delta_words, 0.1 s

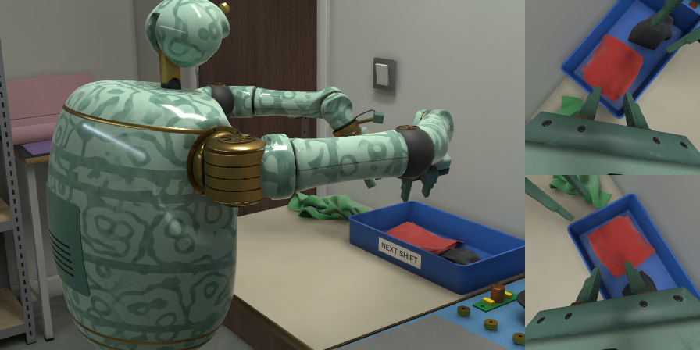R 345 520 1595, -4 86 51, 96 -11 26, 43. L 267 520 1716, 48 87 -12, -47 14 -87, 40. Base. Camera 1491, -1 28 96, 100 2 0

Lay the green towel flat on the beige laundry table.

R left 26 down 1 away 20 tipaway 7 cw 13 tipleft 4 open 5 L left 21 up 7 away 17 tipnear 5 ccw 20 tipright 5 open 4 B500500500
